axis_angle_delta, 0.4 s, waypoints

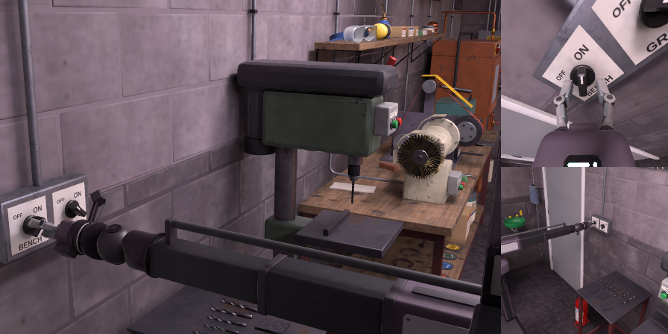R 91 1066 1212, 0 100 -1, 71 -1 -70, 35. Camera -740 179 1641, 87 43 -25, 44 -90 1

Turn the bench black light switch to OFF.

position: 0.0 0.3 0.0; gripper: 0.0
